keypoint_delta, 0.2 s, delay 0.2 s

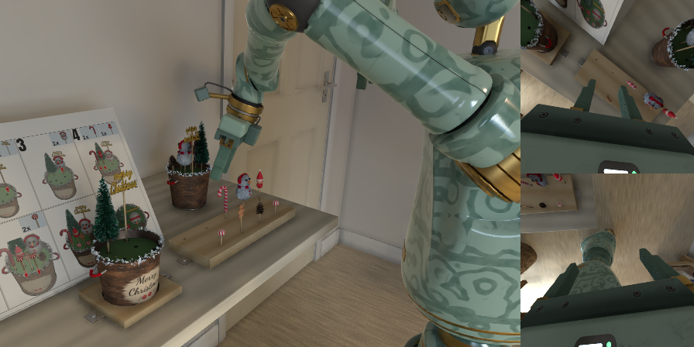R 255 118 989, 0 100 0, 45 0 90, 110. L -67 284 796, -32 95 3, 20 4 98, 42. Camera 1289, 2 34 94, 100 -5 0

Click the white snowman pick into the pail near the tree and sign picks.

R500500500500500500500500500 L540526594483500484509499482
